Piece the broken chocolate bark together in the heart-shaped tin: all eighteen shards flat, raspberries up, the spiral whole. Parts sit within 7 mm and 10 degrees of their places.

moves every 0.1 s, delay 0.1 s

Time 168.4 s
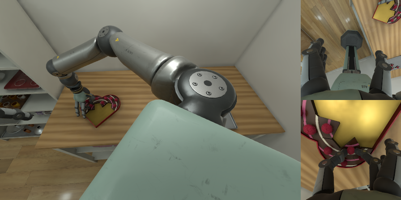C555 R400659351500600499469499405014t500483645i523587640m500516647r477588640e467553350 L417560266500600501549499587126t500576645i523426647m500426647r477426647e415482188 E440554

R501500499m500501500
Rt500499500
Rt500499500m500501500
Rt500499500m500501500
Rt500498500m500502500
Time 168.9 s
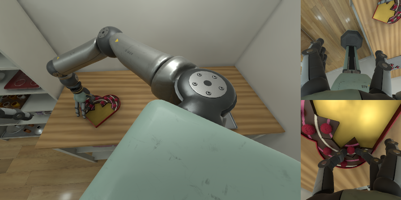C555 R400659351500600499469499405018t500482645i523587640m500517647r477588640e467554350 L417560266500600501549499587126t500576645i523426647m500426647r477426647e415482188 E440554

Ri500504498r500503498
Ri500509494r500509494
R501495500i500511493r500511492
R501488500i500510492r500510492
R507479500t500497500i500507494m500502500r500507494
R516473502t500496500i500503497m500503500
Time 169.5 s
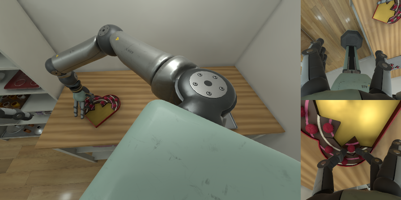C555 R400656352500600499469499405022t500480645i523599633m500519647r477599632e468553350 L417560266500600501549499587126t500576645i523426647m500426647r477426647e415482188 E440554

R532477507i500502498
R548485512500501500500i500505496r500502499
R559494514
R564498515499501499500i500504496
R563500515i500503497e555497521
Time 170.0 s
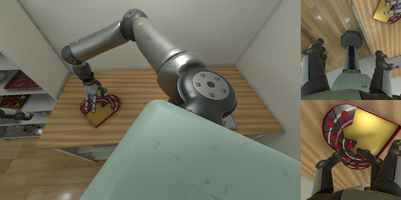C555 R422647358499600500468500405028t500476645i523600631m500522647r477602630e487546363 L417560266500600501549499587126t500576645i523426647m500426647r477426647e415482188 E440554

R562500515500501499500i500503497e557497517
R561499514r500502498e556501512
R562499514500501499500e558504508
R562499514499501500500e560503503
R563500514499501500500i500504496
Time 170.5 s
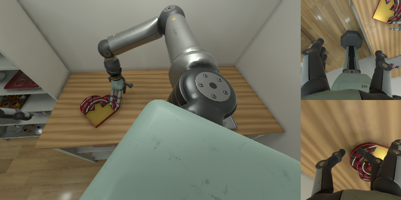C555 R456647367500600500466500406028t500476645i523600632m500522647r477601631e520546372 L417560266500600501549499587126t500576645i523426647m500426647r477426647e415482188 E440554

R562500514500501500500
R563500514
R562499514500501499500
R561499514500501500500
R561500514500501500500
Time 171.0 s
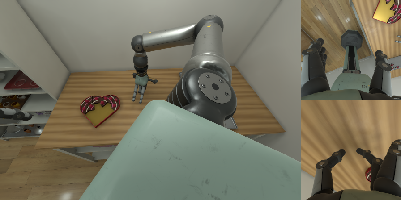C555 R490648376500600500465499407028t500476645i523600631m500522647r477601631e555551367 L417560266500600500549499587126t500576645i523426647m500426647r477426647e414482188 E440554

R561500514500501500500e548511473
R562500515e542500473
R561499515500501500500e536488474
R561499515500502500500e529479475 Le499500502
R561499515e524473477
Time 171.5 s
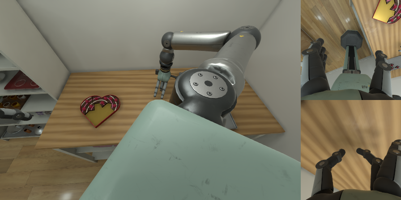C555 R520648384499600499463499407028t500476645i523600631m500522647r477601631e581554352 L416560266500600500549499587126t500576645i523426647m500426647r477426647e414482188 E440554

R562499516e521477478
R560498515501501500500
R562499515
R562500515500501500500
R562500515500501500500
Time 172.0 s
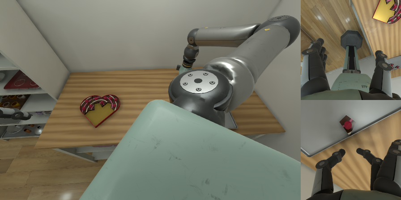C555 R557647395500600500461499408028t500476645i523600631m500522647r477601631e592543340 L416559266500600501549499587126t500576645i523426647m500426647r477426647e414482189 E440554

R561499515501502500500e505498493
R562499515e503500496
R561499515e498500503
R560499514e493502510
R556499514501501500500
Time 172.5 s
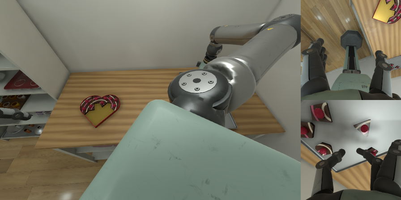C555 R588648403499600500460499408028t500476645i523600631m500522647r477601631e594541337 L416560266500600501549499587126t500576645i523426647m500426647r477426647e414482189 E440554

R551500513501502500500
R543502511
R533505508
R523507505
R513507503
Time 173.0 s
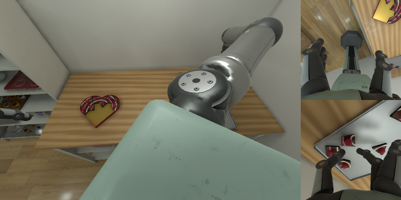C555 R614650410499600499458499409028t500476645i523600631m500522647r477601631e587546346 L416560266500600500549499587126t500576645i523426647m500426647r477426647e413482188 E440554

R506506500
R501503499
hold
hold
hold
hold
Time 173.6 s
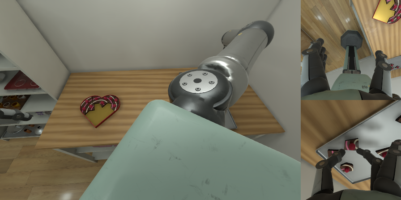C555 R616653411499600500458499409028t500476645i523600631m500522647r477601631e585549348 L416560266500600500549499587126t500576645i523426647m500426647r477426647e413482188 E440554

hold
hold
R500499498
R500499497
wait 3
R499502498500501499500
R498506497
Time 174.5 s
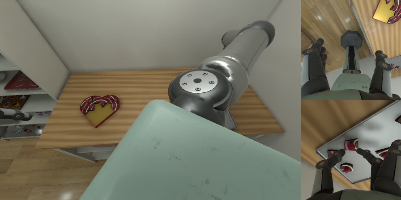C555 R616653411500600500458500409028t500476645i523600631m500522647r477601631e585549348 L416560266500600500549499587126t500576645i523426647m500426647r477426647e413482188 E440554

R499509497
R500510498t500503499i500503498m500497499r500502498
R500509498t500506499m500494499
R500506498t500506500
R500503498t500505500m500495500
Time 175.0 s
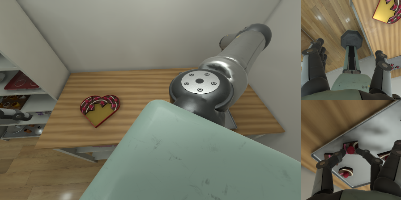C555 R616659410500600500457500409022t500479645i523602630m500519646r477600631e585551348 L416560266500600500549499587126t500576645i523426647m500426647r477426647e413482188 E440554

Rt500505500m500496500
Rt500505500m500501500
Rt500501499m500498499
R500500499t500503498i500496503m500492497r500500499
Ri500494505r500497502
Ri500494505r500496503
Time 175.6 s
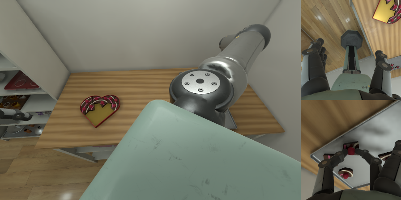C555 R616659410500600500458500409016t500483645i523601630m500517646r477600632e585552349 L416560266500600500549499587126t500576645i523426647m500426647r477426647e413482188 E440554

R500499498i500494505m500494498r500498502
R500498498i500494505
R500496498i500493505r500501499
R500490498i500496503
R498484498
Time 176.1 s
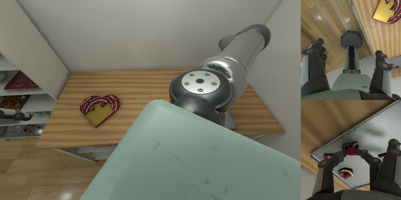C555 R616659410500600500458500409015t500483644i523592638m500516646r477594637e585551348 L416560266500600500549500587126t500576645i523426647m500426647r477426647e413482188 E440554

R491476495500499501500i500499500r500498502
R480471492500498501500r500496502
R462477488500495500500e517482479
R446488484500493500500i500497501
R439495482500492500500r500497502
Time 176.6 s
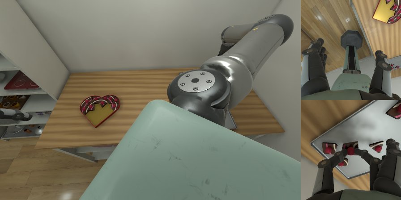C555 R607647408500600500461500408015t500483644i523589639m500516646r477590639e591542341 L416560266500600500549500587126t500576645i523426647m500426647r477426647e413482188 E440554

R437498481500492500500
R436500481500492501500
R438500482499492501500e499503502
R437499482499492501500e496507507
R437499482500492501500e494507510
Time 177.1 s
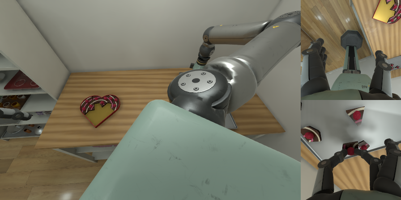C555 R573646398501600500475500403015t500483644i523586640m500516646r477587641e595539336 L416560266500600500549500587126t500576645i523426647m500426647r477426647e414482189 E440554

R437499481500492500500e488506516
R438499482500492500500e484508520
R438499481499492500500e481510523
R438498483500492500500e477510526
R438499482500492500500e473512528
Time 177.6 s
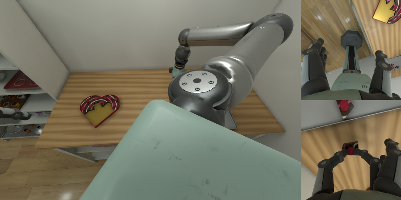C555 R538646389500600500490500401015t500483644i523586640m500516646r477587641e588543344 L416559266500600500549499587126t500576645i523426647m500426647r477426647e414482189 E440554

R438499482499492501500
R437498482499492501500
R438498482500492500500
R439499483501492500500
R437499482500492500500
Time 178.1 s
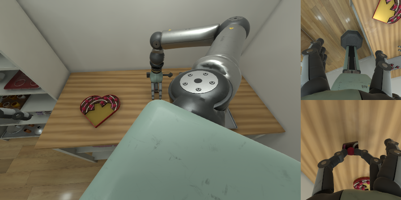C555 R504646379500600500505500400015t500483644i523586640m500516646r477587641e570550360 L416560266500600500549500587126t500576645i523426647m500426647r477426647e414482188 E440554

R437499482500492500500
R438499482500492500500
R437499482500492500500e438504515
R439499482501492500500e434492511
R437497483501492501500e433484506
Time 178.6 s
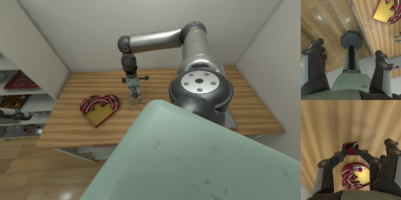C555 R473646370500600499519499402015t500483644i523586640m500516646r477587641e539557371 L417560266500600500549500587126t500576645i523426647m500426647r477426647e414482188 E440554

R438498483500492501500e431479499 Le499500501
R438498483500492500500e430475493
R438498483501492500500e430479486
R441498484501493501500e438487482
R445499484500493501500e444496479
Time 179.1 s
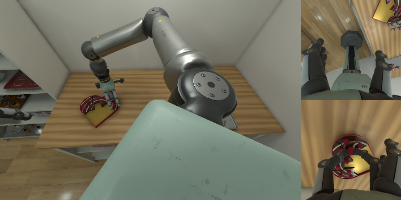C555 R435646360500600500535500406015t500483644i523586640m500516646r477587641e502546369 L417560266500600500549500587126t500576645i523426647m500426647r477426647e415482188 E440554

R452503486500494501500e452504479
R461507488500495501500
R474511492501496501500
R486513495
R495510497
